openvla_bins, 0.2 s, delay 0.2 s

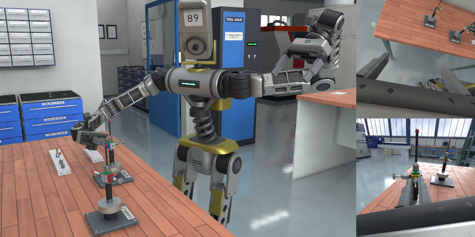R -270 93 1140, 71 15 -69, -69 -9 -72, 11. L 331 -129 900, -61 79 -9, -46 -26 85, 110. Base. Camera 486, -1 -97 -23

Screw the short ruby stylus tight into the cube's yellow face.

128 128 128 190 141 67 18 128 128 128 128 128 128 255 128 128 128
